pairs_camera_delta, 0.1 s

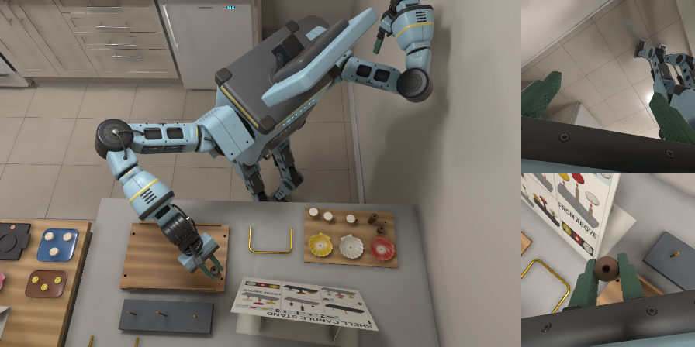R -141 305 1128, 45 72 53, -69 66 -31, 25. L 475 -496 1367, 1 45 89, -73 62 -30, 110. Base. Camera 1378, -2 -45 -89

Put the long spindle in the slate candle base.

R: position x=-52 y=+17 z=-7 rotation rx=-0.3 ry=+0.8 rz=+2.4 grip=-6 | L: position x=+0 y=+0 z=+0 | base forward=+0 left=+0 turn_left=+0.0
